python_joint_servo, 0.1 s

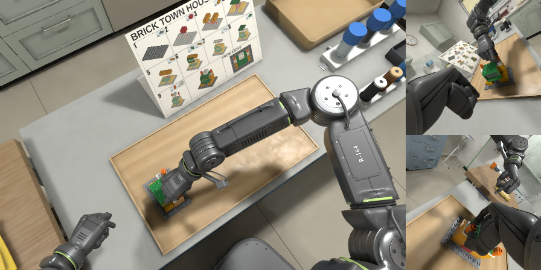R joints 98 40 -108 109 103 -39 -17, 468 -36 934, 1 3 -100, 20 98 3, 5, tips 15 26 90, 15 49 92, 6 38 52, -8 36 47, -18 35 43. L joints 86 57 -91 98 128 -44 -47, 526 136 976, 2 -32 -95, -32 89 -31, 0, tips 17 -37 67, 15 -40 105, 5 -37 62, -8 -34 55, -19 -32 50. Torso joints 690. Base. Camera 323 29 1733, 25 -28 -93, -73 -68 1
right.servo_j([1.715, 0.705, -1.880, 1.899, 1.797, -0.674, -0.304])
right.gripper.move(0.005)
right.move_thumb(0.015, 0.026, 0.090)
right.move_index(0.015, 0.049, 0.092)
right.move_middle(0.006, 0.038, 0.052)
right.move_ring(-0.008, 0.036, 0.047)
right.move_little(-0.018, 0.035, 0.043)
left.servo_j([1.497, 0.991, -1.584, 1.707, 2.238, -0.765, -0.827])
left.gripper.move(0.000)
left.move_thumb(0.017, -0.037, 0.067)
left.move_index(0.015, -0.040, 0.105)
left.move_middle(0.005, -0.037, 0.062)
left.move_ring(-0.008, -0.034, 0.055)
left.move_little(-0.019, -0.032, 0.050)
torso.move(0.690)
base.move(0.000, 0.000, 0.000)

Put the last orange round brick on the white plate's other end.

right.servo_j([1.710, 0.703, -1.883, 1.898, 1.793, -0.671, -0.305])
right.gripper.move(0.000)
right.move_thumb(0.015, 0.034, 0.087)
right.move_index(0.016, 0.042, 0.088)
right.move_little(-0.018, 0.036, 0.043)
left.servo_j([1.497, 0.990, -1.583, 1.705, 2.239, -0.766, -0.828])
left.move_thumb(0.017, -0.037, 0.068)
left.move_index(0.014, -0.040, 0.104)
